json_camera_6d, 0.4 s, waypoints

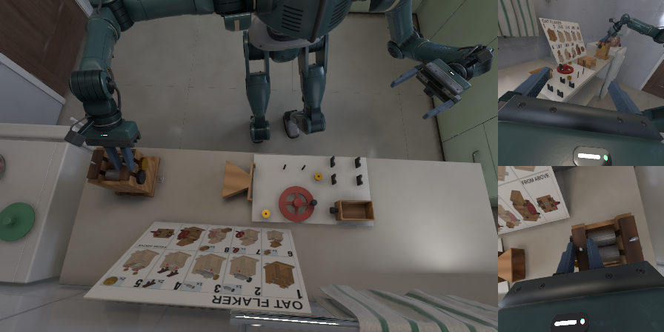R -326 -2 606, -2 78 63, -100 -5 3, 23. L 434 -181 616, -87 49 -5, -47 -81 36, 110. Base. Camera 739, -2 -28 -96
{"right": {"position": [-0.326, -0.002, 0.606], "rotation": [-0.053, 0.627, -0.777, -0.998, -0.048, 0.029], "gripper": 0.023}, "left": {"position": [0.434, -0.181, 0.616], "rotation": [-0.133, -0.337, -0.932, -0.471, -0.806, 0.359], "gripper": 0.110}, "base": [0.000, 0.000, 0.000]}

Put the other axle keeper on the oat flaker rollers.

{"right": {"position": [-0.326, -0.002, 0.607], "rotation": [-0.052, 0.634, -0.772, -0.998, -0.049, 0.027], "gripper": 0.035}, "left": {"position": [0.434, -0.181, 0.616], "rotation": [-0.133, -0.337, -0.932, -0.471, -0.806, 0.359], "gripper": 0.110}, "base": [0.000, 0.000, 0.000]}
